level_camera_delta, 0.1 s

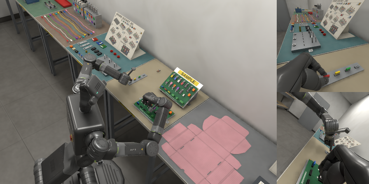R 105 1260 1162, -27 91 32, -59 -42 69, 0, tips 21 44 80, 18 48 125, 6 44 74, -10 40 66, -22 38 60. L -3 1296 1448, 49 79 37, 61 0 -80, 0, tips 15 -36 125, 17 -51 125, 7 -44 64, -10 -41 57, -21 -41 52. Base. Camera 1346, 3 70 71, 100 -5 0

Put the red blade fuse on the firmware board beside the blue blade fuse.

R500500500t500500501i500501500m500500500r500500500l500500500 L521488464500526500500t502488496i501504498m500499499r499499499l500499499 B500500500
